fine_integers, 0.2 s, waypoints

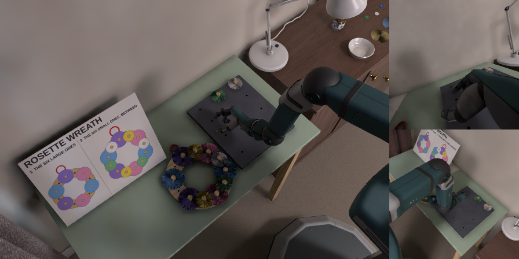R 659 179 873, 46 68 -58, 83 -56 0, 27, tips 15 18 125, 15 75 125, 7 44 74. Base. Camera 117 671 2132, 40 -28 -87, -59 -81 -1
65895,17948,87317,-21739,-11513,-11236,2672,1490,1778,12455,1529,7519,12528,656,4381,7429,0,0,0

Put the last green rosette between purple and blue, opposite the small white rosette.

72672,10750,87219,-22750,-10249,-11826,2672,1493,1707,12461,1525,7523,12525,658,4392,7366,6,0,1
